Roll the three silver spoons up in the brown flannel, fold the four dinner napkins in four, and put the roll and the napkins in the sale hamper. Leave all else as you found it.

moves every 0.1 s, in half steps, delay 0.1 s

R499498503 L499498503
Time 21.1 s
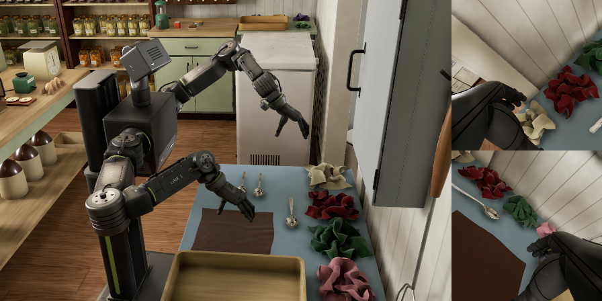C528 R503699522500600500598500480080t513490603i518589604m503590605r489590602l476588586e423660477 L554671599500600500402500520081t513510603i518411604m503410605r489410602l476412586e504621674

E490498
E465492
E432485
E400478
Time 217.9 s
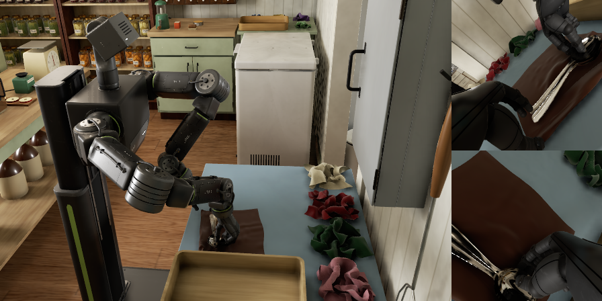C528 R491724523451587502587549497004t512531604i519549605m506549605r491536547l481535543e452639469 L477720561510599499401511513037t512486604i520436606m505436605r492466556l482467550e487625600

R500494502499500492500t500497500i500504500m500504500
R498492502499500490500t500491500i501507500m500507500r500498502l500500502
R498488502498500488500t501490500i501507500r500498505l501498504
R496482501500500484500t501493501r500499504l501498505
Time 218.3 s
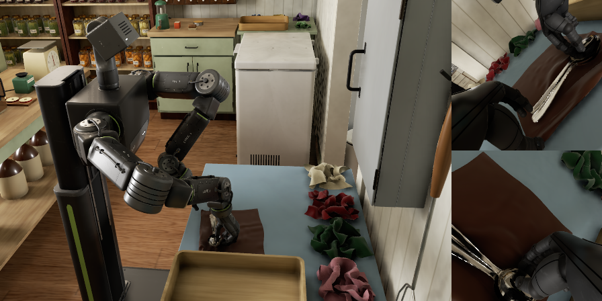C528 R491724523454589501589546497011t512529604i519552605m506552605r491535547l481535543e452639468 L477720561510599499401511513037t512486604i520436606m505436605r492466556l482467550e487625600

R496476503499498480500r500500503l500499503
R496470503499498476500i501500500r500500502
R494470503498498472500l500500501
R494474503500498470500r500500502
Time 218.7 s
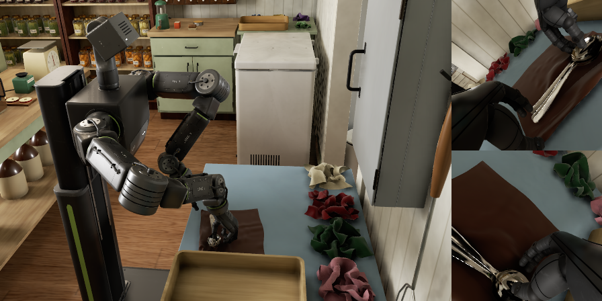C528 R491721523463593500593537497022t513521605i519557605m506556605r491534552l481534547e449638466 L477720561510599499401511513037t512486604i520436606m505436605r492466556l482467550e487625600

R490484501500500468500l501500501
R484492500500498466500r500500502l501500501
R476498499499498462500
R466500498499498460500r500500502l500500501
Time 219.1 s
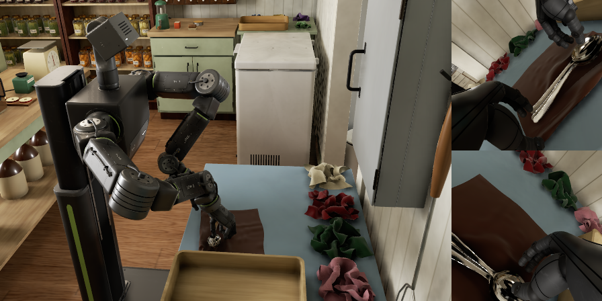C528 R491718523479598500598521498022t513521605i520556605m506556605r491534554l482534549e444639463 L477720561510599499401511513037t512486604i520436606m505436605r492466556l482467550e487625600

R457502498500498456500e444530475
R451502496500498454500
R447502497500498454500l500499501
R445502497500498456500
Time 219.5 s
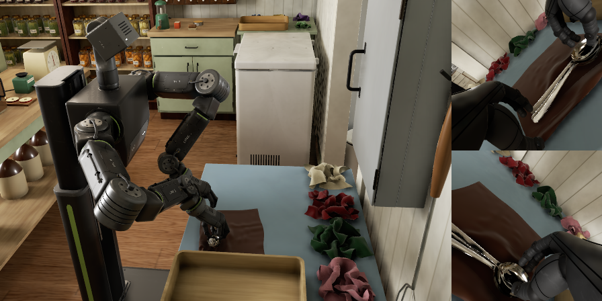C528 R486719522501600499600499499022t513522605i520556605m506556605r491534556l482534549e436644459 L477720561510599499401511513037t512486604i520436606m505436605r492466556l482467550e487625600

R447502497501498458500e431540483
R451502496501498462500e436536486
R457502498500498468500e446530491
R466502498501498474500e457524496
